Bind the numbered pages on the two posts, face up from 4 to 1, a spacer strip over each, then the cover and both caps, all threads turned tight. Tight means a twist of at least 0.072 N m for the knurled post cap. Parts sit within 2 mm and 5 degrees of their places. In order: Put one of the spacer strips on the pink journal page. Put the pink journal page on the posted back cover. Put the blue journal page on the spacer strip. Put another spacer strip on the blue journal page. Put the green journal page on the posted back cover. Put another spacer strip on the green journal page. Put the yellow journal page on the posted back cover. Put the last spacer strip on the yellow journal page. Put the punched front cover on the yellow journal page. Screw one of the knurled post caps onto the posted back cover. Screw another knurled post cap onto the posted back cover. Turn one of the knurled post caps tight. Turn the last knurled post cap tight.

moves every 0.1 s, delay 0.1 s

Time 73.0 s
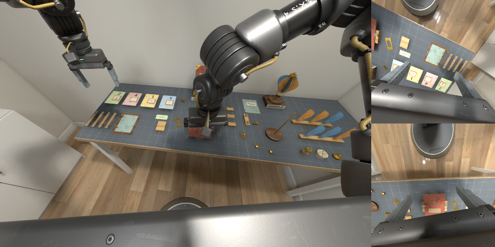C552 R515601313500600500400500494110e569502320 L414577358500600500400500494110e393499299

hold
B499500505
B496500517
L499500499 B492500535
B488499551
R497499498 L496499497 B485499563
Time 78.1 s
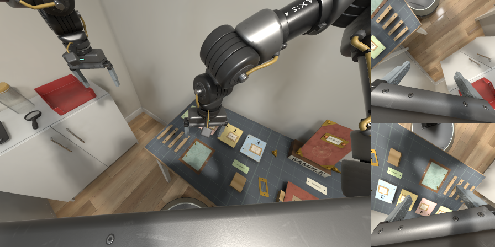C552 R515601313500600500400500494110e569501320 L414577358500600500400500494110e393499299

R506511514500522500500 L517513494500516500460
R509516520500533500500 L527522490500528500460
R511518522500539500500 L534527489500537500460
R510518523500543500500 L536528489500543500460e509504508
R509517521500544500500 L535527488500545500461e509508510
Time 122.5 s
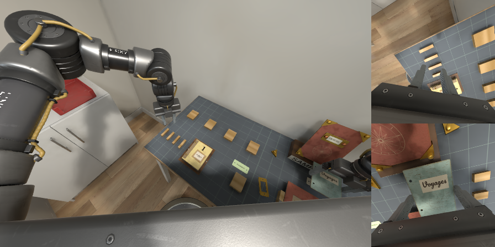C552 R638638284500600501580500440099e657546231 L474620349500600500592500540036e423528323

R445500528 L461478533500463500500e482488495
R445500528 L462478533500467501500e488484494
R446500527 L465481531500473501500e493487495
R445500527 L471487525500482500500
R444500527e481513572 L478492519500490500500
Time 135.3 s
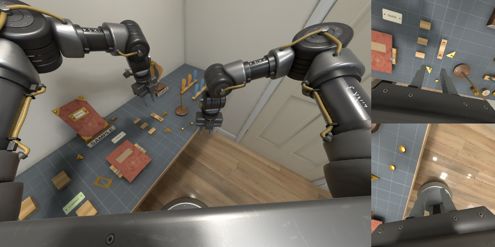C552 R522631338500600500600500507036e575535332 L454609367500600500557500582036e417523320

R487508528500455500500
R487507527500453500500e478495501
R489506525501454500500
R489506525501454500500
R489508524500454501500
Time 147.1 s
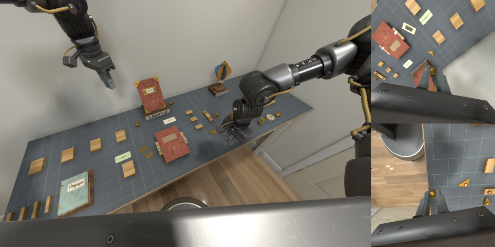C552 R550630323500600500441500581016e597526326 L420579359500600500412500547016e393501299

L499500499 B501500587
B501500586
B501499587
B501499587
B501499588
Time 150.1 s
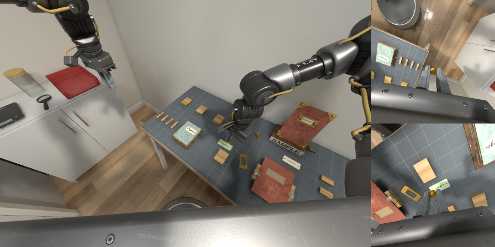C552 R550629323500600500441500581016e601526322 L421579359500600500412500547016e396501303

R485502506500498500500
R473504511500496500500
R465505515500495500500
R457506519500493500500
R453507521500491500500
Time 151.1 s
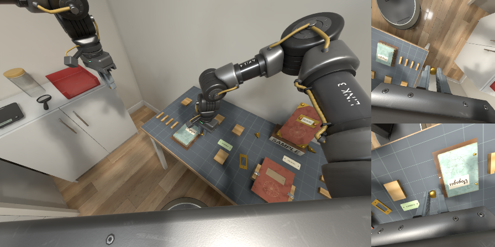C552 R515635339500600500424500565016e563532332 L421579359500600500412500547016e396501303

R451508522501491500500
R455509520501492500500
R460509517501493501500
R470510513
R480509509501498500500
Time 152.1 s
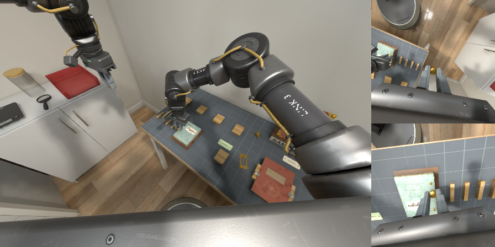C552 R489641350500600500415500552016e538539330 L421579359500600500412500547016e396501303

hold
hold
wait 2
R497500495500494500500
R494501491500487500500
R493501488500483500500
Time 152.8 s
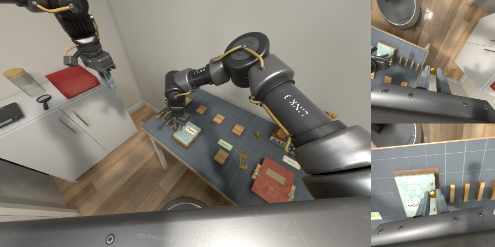C552 R488641349500600500411500546016e537539329 L421579359500600500412500547016e396501302

R494502490500482500500
R496503493500482500500
R498504496500483500500
R499504499500489500500
R500504500
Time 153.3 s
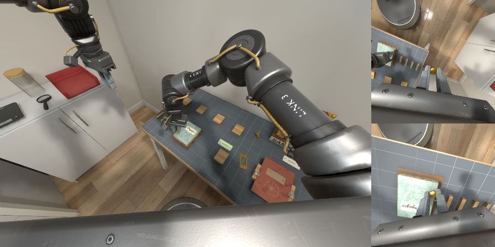C552 R486643346500600500402500520016e535538329 L421579359500600500412500547016e396501303

R500505500
R500505499
hold
R500501500500504500500
R500500500500522500500
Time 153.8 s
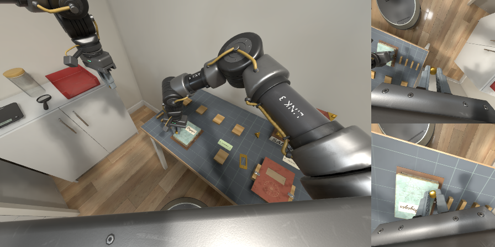C552 R486644346500600500402500521016e534539329 L421579359500600500412500547016e396501303

R500500500500542500500
R500500500500556500500
R500500500500560500500
R500500500500562500500
R500500500500562500500
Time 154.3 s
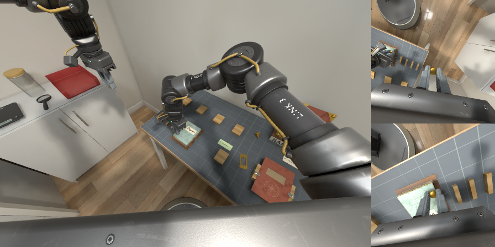C552 R486644346500600500452500588016e538546330 L421579359500600500412500547016e396501302

R500500500500562500500
R500500500500562500500
R500500499500562500500e503507501
R500500500501562500500e502502501 Le500499500
R500500500501561500500e501499500 Le500499500
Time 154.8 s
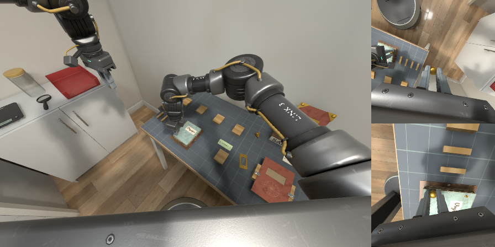C552 R486645346500600500553500585016e540551331 L421579359500600500412500547016e396501302

R500500500501561500500e500500501
R500500500500561500500e500501501
R500500500500562500500e500500501
R500500500500562500500e500501501
R500500500500562500500e500500501
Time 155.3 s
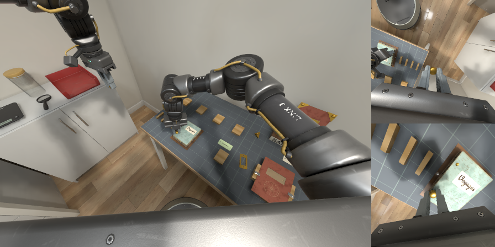C552 R486644346500600500600500498016e540551331 L421579359500600500412500547016e396501302

R500500500500562500500e500500501
R501500500500562500500e501500501
R501500500500562500500e501499500
R500500500500562500500e499497500
R500500499500561500500e500500500
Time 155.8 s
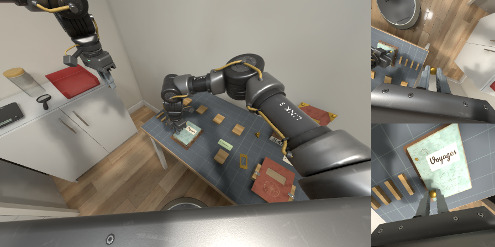C552 R486644346500600500548500412016e540551331 L421579359500600500412500547016e396501302

R500500499500562500500e500499501
R500500500500561500500e500500500
R500500500500562500500e499498501
R500500500500562500500e500501500
R500499500500562500500e500502501
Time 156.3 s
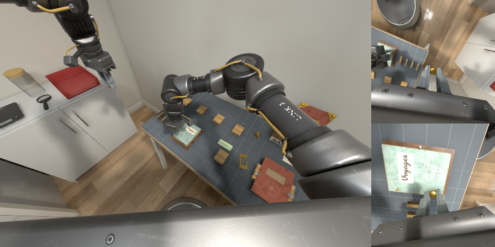C552 R486645346500600500449500414016e540551331 L421579359500600500412500547016e396501303

R500499500500561500500
R500499500500556500500
R501500500500537500500
hold
hold
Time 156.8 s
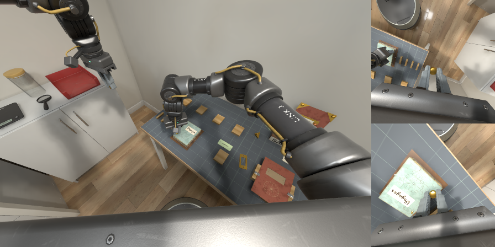C552 R486645346500600500404500471016e541555331 L421580359500600500412500547016e396501303

R500499499500500500500
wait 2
R500500500500482500510e497491500
R500500500500463500508
R500500500500448500500
R500500500500442500500
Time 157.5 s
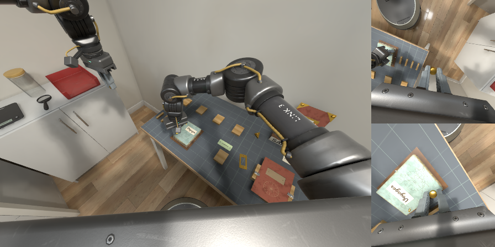C552 R486645346500600500418500443024e540552331 L421579359500600500412500547016e396501303

R501499501500440500500
R501499500500439500500e495483498
R500499499500438500500
R500500499500438500500
R500500500500438500500
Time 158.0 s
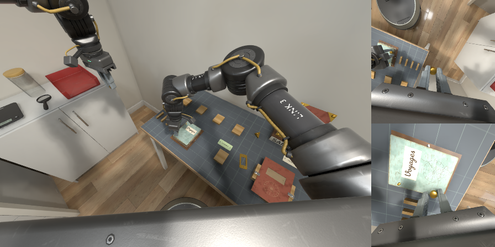C552 R486644346500600500506500400024e537544330 L421579359500600500412500547016e396501302

R501500500500438500500
R500500500500438500500e498495499
R500499500500439500500e500499500
R500500500500439500500e499502500
R500500500500438500500e500500500
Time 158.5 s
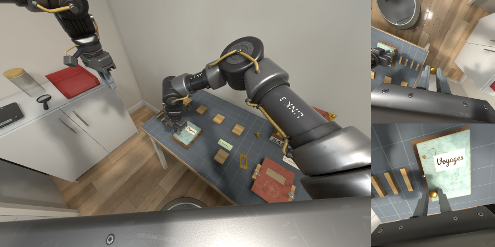C552 R486644346500600500589500455024e536541329 L421579359500600500412500547016e396501303

R500500500500438500500e500500500
R500500500500438500500e500499500
R500500500500438500500e500500500
R500500500500438500500e500500500
R500500500500438500500e500500500
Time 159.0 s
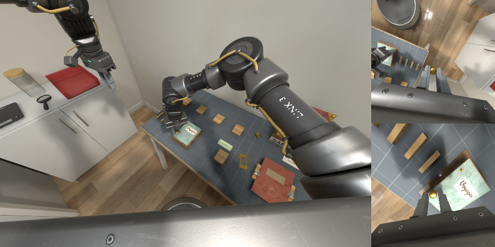C552 R486645346500600500584500554024e536541329 L421579359500600500412500547016e396501303

R500499500500438500500e500499500
R500500499500438500500e500500500
R500500499500438500500e500500500
R501500500500438500500e500500500
R501499500499439500500e503501501
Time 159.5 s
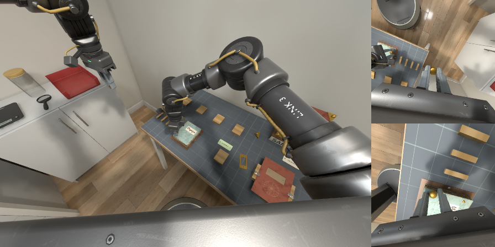C552 R486645346500600500495500600024e536541329 L421579359500600500412500547016e396501303

R500500500499443500500
R500500500500455500485e502503501
R500500500500492500500
R500500500500531500500
R500500500500555500500
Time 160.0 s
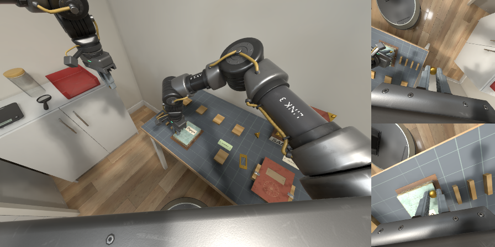C552 R486645346500600500441500581017e537544330 L421579359500600500412500547016e396501303

R500500500500561500500
R500500500500562500500
R500500500500562500500
R500500499500561500500e503509502
R500500500500562500500e501505502
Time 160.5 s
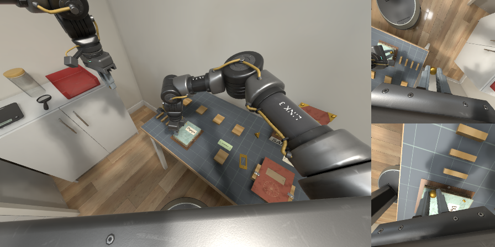C552 R486645346500600500538500593017e540551331 L421579359500600500412500547016e396501303

R501500500500562500500e501500501
R500500500500562500500e500500501
R500500500500562500500e501502500
R500500500500562500500e500500501
R500500500500562500500e500500501
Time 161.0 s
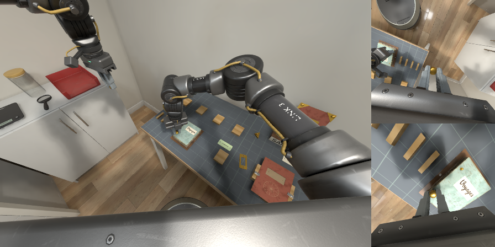C552 R486645346500600500599500514017e540552331 L421580359500600500412500547016e396502303

R501500500500562500500e501499501
R501500500500562500500e501500501
R501500500500562499500e499502500
R501500500500563499500e498500500
R500500500500562500500e500500500
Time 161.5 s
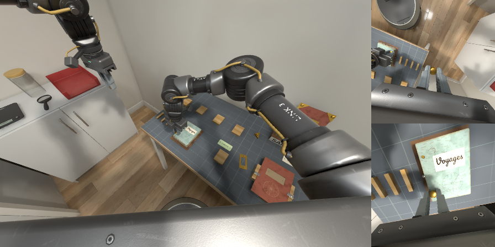C552 R486645346500600500561500421017e540552331 L421579359500600500412500547016e396501303

R500500500500562500500e499498501
R500500500500561500500e500500500
R500500500500562500500e500501501
R500500500500562500500e500500501
R500500500500563500500e500502501
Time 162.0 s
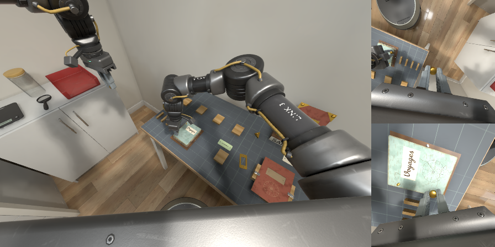C552 R486644346500600500463500407017e540551331 L421579359500600500412500547016e396501302

R500500499500562500500e500500500
R500500499500561500500
R500500500500557500500
R500500500500538500500
R501500500500517500500
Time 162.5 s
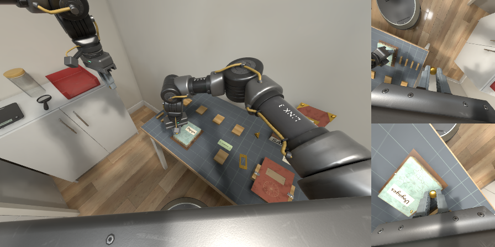C552 R486645346500600500402500481017e541555331 L421579359500600500412500547016e396501303

hold
hold
R500500500500477500510e497491500
R500500500500454500507
R500500500500439500500
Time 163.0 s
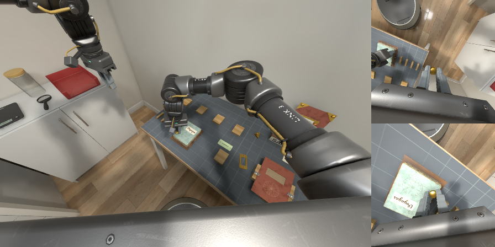C552 R486645346500600500404500471017e540553331 L421579359500600500412500547016e396501303

R500500499500438500500e495484499
R500499500500438500500
R500500500500438500500
R500500499500438500500e493483497
R500500500500438500500
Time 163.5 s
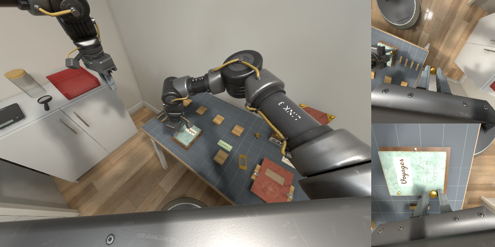C552 R486646346500600500477500403024e538547330 L421581359500600500412500547016e396502303

R501499500500438500500
R500499500500438500500e496492498
R500499499500438500500e500500500
R500500500500439500500e502504501
R500500501500439500500
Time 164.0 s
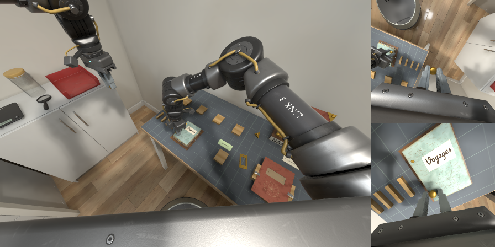C552 R486645346500600500573500431024e536542330 L421579359500600500412500547016e396501303

R500500500500439500500e498497499
R500500499500438500500e500500500
R500500499500438500500e502504501
R501500500500438500500e500499500
R501500501500438500500e500500500
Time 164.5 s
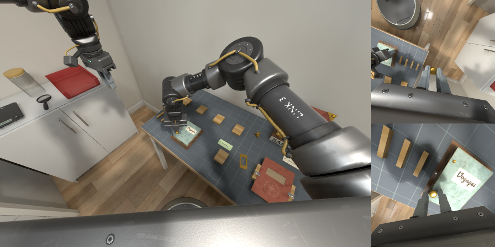C552 R486645346500600500596500528024e536541329 L421579359500600500412500547016e396501303

R500500500500439500500e500500500
R499500500500438500500e502503501
R500499500500438500500e500500500
R501500500499438500500e500499500
R500500499499439500500e501497500
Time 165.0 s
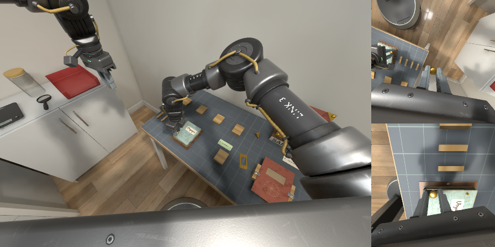C552 R486645346500600500524500597024e536541329 L421579359500600500412500547016e396501303

R500500500500446500486e502503501
R500500500500484500500
R500500500500527500500
R500500500500554500500
R500500500500561500500
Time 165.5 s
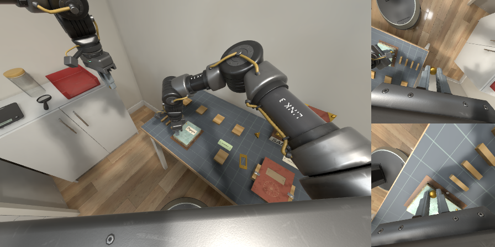C552 R486645346500600500497500600017e538546330 L421579359500600500412500547016e396501303

R500500500500563500500
R500500499500562500492
R500500499500561500500e504510501
R500500500501562500500e501504502
R501500500500562500500e501499501
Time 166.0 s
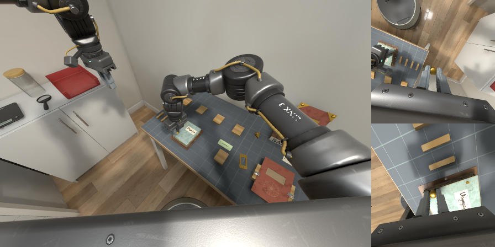C552 R486645346500600500585500553017e540551331 L421579359500600500412500547016e396501302

R501500500500562500500e501499500
R500500500500562500500e500500500
R500500500500562500500e500500500
R500500500500562500500e500500500
R500500500500562500500e500499500
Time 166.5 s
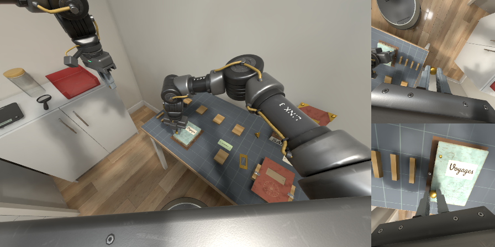C552 R486645346500600500588500453017e540552331 L421579359500600500412500547016e396501303

R500500500500562500500e500501501
R500500500500562500500e500500500
R500500500500562500500e499499501
R500500499500562500500e501501499
R500500500500561500500e499499501
